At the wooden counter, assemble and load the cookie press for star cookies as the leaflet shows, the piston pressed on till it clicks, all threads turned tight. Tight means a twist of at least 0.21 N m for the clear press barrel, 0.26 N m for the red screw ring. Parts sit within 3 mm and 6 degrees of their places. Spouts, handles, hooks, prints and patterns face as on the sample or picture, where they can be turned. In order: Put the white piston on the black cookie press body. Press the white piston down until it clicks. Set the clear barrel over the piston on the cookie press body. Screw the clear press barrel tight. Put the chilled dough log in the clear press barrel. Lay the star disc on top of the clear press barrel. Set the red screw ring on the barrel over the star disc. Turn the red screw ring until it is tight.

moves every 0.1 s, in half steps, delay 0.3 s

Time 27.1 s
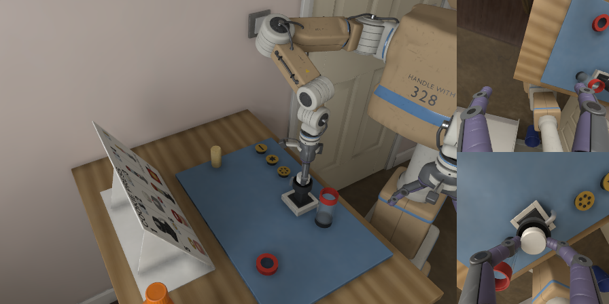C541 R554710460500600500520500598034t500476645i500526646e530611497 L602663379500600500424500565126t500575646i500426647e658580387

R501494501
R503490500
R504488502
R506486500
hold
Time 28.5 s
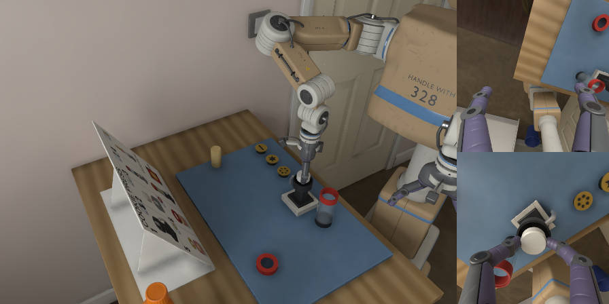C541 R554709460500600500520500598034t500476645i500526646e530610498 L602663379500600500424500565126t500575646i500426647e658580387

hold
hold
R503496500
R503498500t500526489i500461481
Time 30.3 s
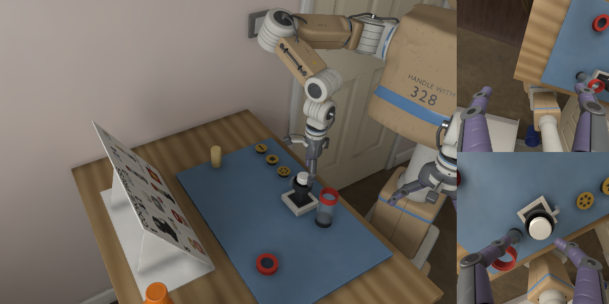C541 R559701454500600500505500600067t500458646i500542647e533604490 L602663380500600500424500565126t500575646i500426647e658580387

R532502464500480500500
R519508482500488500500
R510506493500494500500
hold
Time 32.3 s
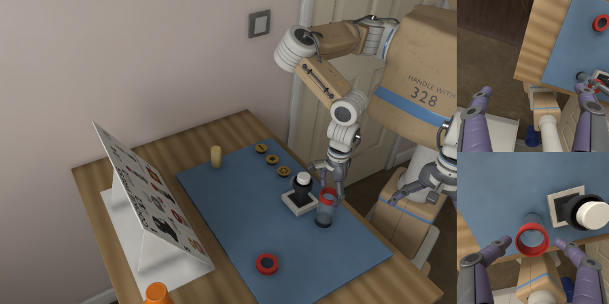C541 R570710440500600501480499598066t500458646i500541647e541611474 L602664379500600500424500565126t500575646i500426647e658580387

hold
Rt500505500i500495500
hold
Rt500505500i500495500
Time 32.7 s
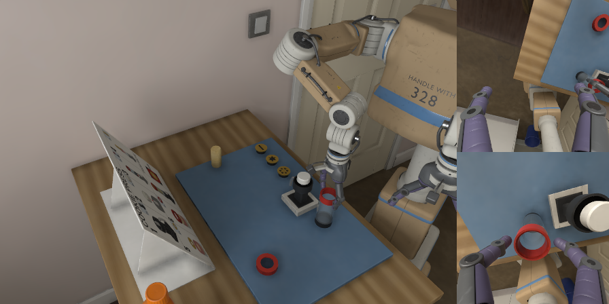C541 R570711440500600499480501598066t500458646i500541647e540611474 L602663379500600500424500565126t500575646i500426647e658580387

Rt500505500i500495500
Rt500505500i500495500
Rt500505500i500495500
Rt500501500i500495500
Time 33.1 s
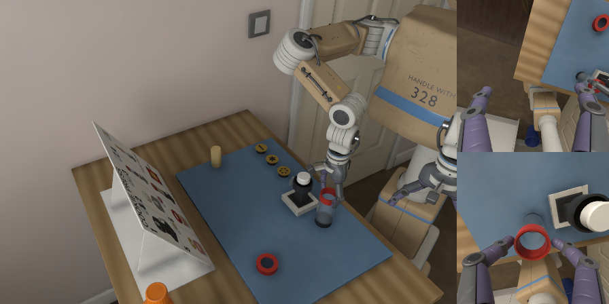C541 R570711440500600499480501598055t500464646i500536647e540611474 L602664379500600500424500565126t500575646i500426647e658580387

Rt500503499i500495499
Rt500508498i500489498
Rt500513497i500484496
R503490500i500484496
R503480500500498500500t500512497i500482496
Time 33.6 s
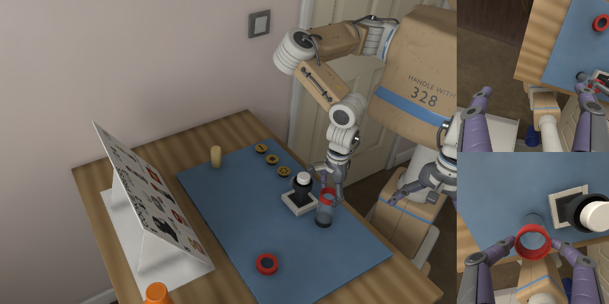C541 R570711440500600499480501598049t500467646i500533647e540611474 L602663379500600500424500565126t500575646i500426647e658580387

R501460501500494500500
R503440503500486500500
R500416506500478500500e504434521
R495398513501470501500e503424533
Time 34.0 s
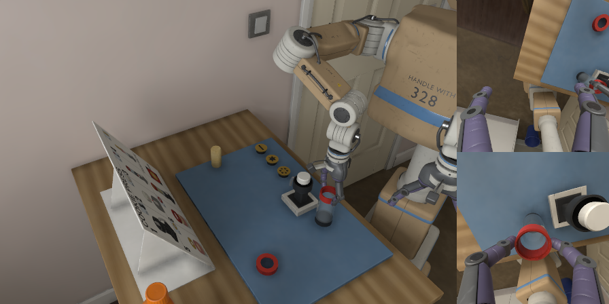C541 R569707440500600500478501598048t500468646i500532647e540609475 L602664379500600500424500565126t500575646i500426647e658580387

R487386521501466501500e501422548
R479390531503466500500e497432561
R470402544501466499500e492444576
R457416562501466499500e488456592
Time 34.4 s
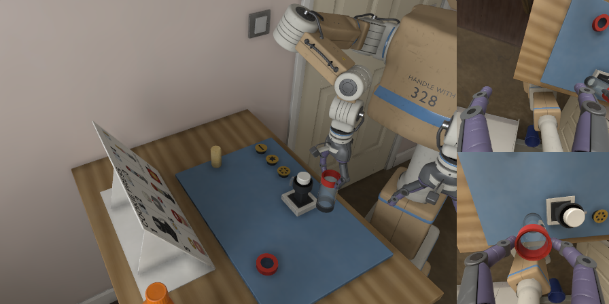C541 R568688443500600499459500591048t500468646i500532647e541594482 L602663379500600500424500565126t500575646i500426647e658580387

R451450568500468500500
R454490565501470501500
R466518549503478500500
R484528524503486500500
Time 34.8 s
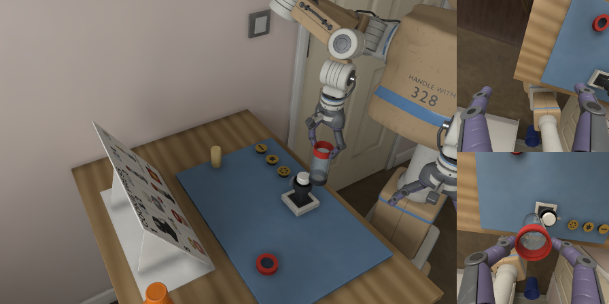C541 R559672454500600499439501579048t500468646i500532647e538585501 L602663379500600500424500565126t500575646i500426647e658580387

R497522508501492501500
hold
hold
hold
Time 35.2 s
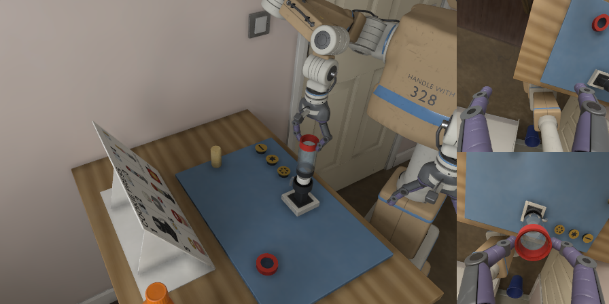C541 R554677460500600500430500571048t500468646i500532647e535589507 L602664379500600500424500565126t500575646i500426647e658580387

hold
R500504503499500499500
R500512503497500497500
R498520504497500497500
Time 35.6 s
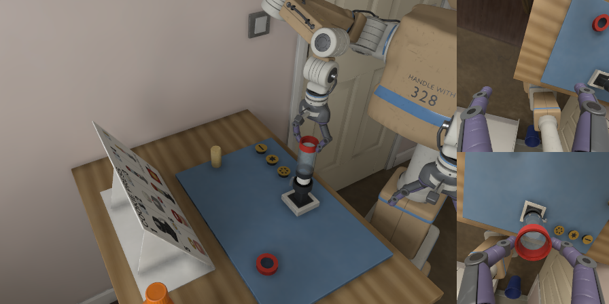C541 R554677460500600500429500571048t500468646i500532647e535589507 L602663380500600500424500565126t500575646i500426647e658580387

R500524506497500497500
R500526506
R501522504
R503516503
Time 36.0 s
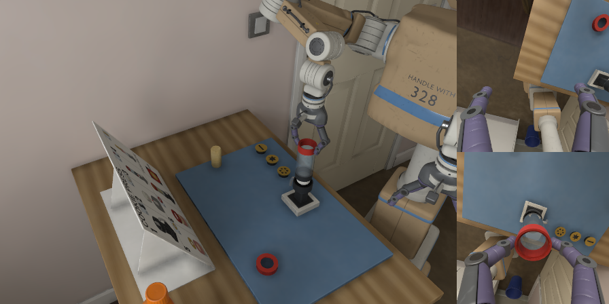C541 R553682461502600498429503571048t500468646i500532647e533593509 L602664379500600500424500565126t500575646i500426647e658580387

R503508500
R506504497500500503500
R509504495501500504500
R511504495504500504500
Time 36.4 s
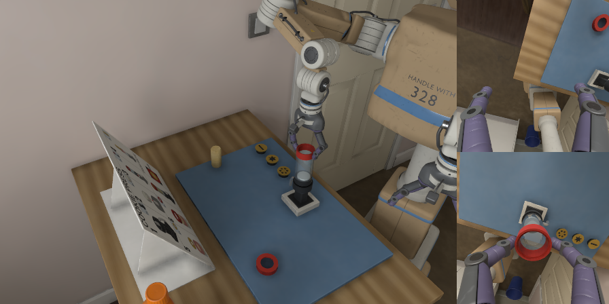C541 R553686461503600498429503571048t500468646i500532647e532595508 L602663379500600500424500565126t500575646i500426647e658580387

R510502496
R507500499503500503500
hold
hold
